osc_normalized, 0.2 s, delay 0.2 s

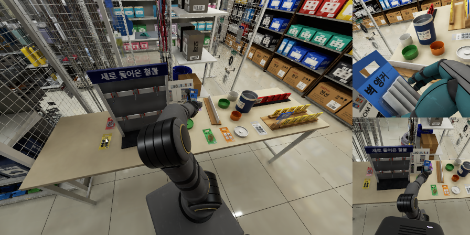R 472 -226 285, 86 -7 -50, -23 -93 -28, 55, tips 13 9 105, 18 78 107, 4 76 105. Base. Camera 10 122 764, 61 -32 -73, -46 -89 0

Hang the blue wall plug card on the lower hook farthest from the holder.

[-0.048, 0.190, 0.005, 0.170, 0.094, 0.226, -0.01, 0.000, 0.000, 0.000, 0.000, 0.000, 0.000, 0.000, 0.000, 0.000, 0.000, 0.000, 0.000]
